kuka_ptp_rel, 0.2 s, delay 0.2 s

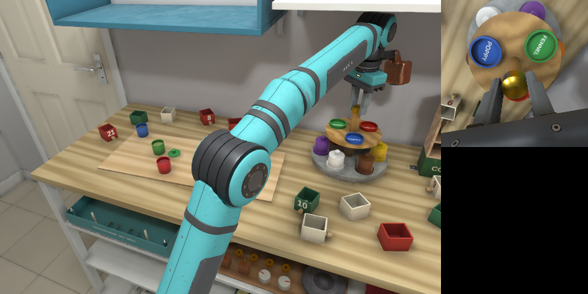R joints 42 27 54 0 99 23, 692 -564 195, 0 0 -100, 91 42 0, 31. Camera -154 -244 641, 82 10 -57, 8 -100 -6

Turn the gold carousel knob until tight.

PTP_REL {A1 0.01, A2 -0.06, A3 0.05, A4 0.00, A5 -0.01, A6 -0.01}
GRIP(41.9)
